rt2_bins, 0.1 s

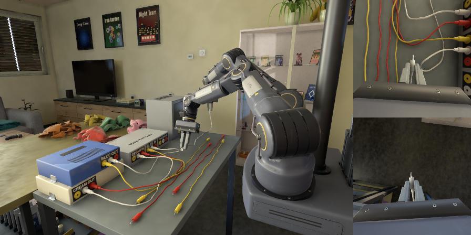R 540 -619 884, 10 -40 -91, -97 -24 0, 11. L 484 -92 806, 1 41 -91, 100 -3 0, 11. Base. Camera 66 745 1180, 46 -85 -24, -88 -47 -2

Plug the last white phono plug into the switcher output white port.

0 128 139 128 129 128 141 255 129 126 134 128 128 114 255 128 128 128
